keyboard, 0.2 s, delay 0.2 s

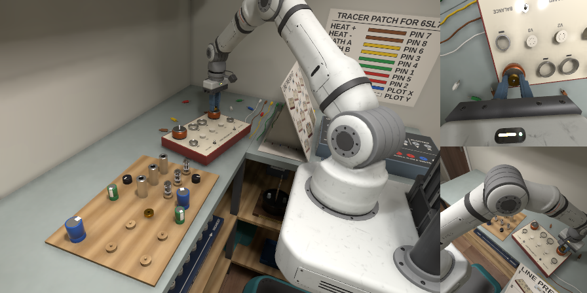R 3 443 1045, 0 100 0, -60 0 -80, 23. Base. Camera 537, 3 52 85, 100 -6 0

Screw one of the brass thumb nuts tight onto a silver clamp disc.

> q1 z15
